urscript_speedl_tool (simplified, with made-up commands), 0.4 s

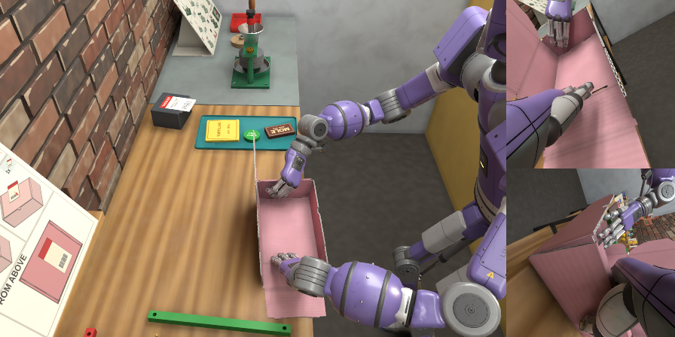R 55 933 889, -62 78 1, -2 0 -100, 4, tips 16 36 123, 21 55 123, 6 55 126, -12 57 121. L 102 973 578, 1 100 -8, 27 -8 -96, 29, tips 56 -104 75, 27 -143 97, 4 -153 102, -18 -145 97. Base. Camera 1752, -1 69 73, 100 1 0

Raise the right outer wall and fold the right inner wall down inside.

right: speedl(in_tool([0.027, 0.001, 0.033, 0.00, -0.13, 0.01]), a=5)
right: rq_move(255)
right: set_thumb([-0.003, -0.027, 0.013])
right: set_index([0.001, 0.013, 0.004])
right: set_middle([-0.002, 0.005, 0.003])
right: set_ring([0.000, 0.002, 0.002])
left: speedl(in_tool([0.000, 0.000, 0.000, 0.00, 0.00, 0.00]), a=5)
left: rq_move(216)
left: set_thumb([0.000, 0.000, 0.000])
left: set_index([0.000, 0.000, 0.000])
left: set_middle([0.000, 0.000, 0.000])
left: set_ring([0.000, 0.000, 0.000])
set_base([0.000, 0.000, 0.000])
